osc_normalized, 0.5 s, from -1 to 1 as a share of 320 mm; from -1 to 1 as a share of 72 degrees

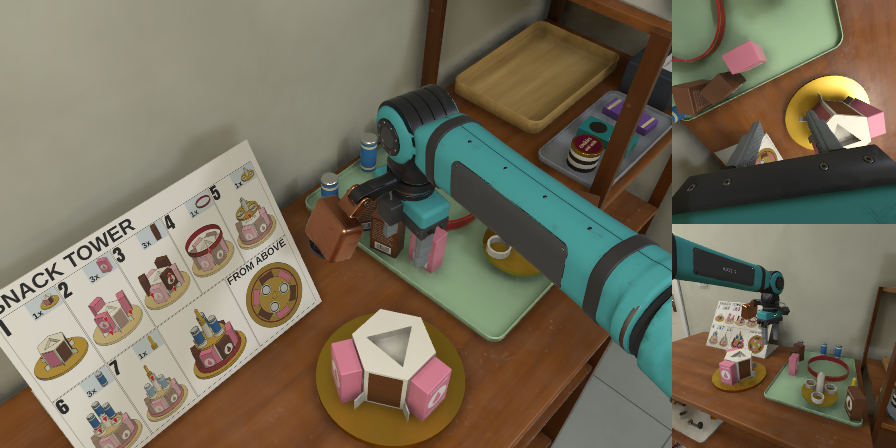R 730 -116 160, 0 1 -100, -99 11 0, 61. Camera 305 364 918, 51 -42 -75, -64 -77 -1

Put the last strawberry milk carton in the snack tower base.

[0.087, -0.239, -0.074, 0.004, 0.000, 0.117, -0.10]
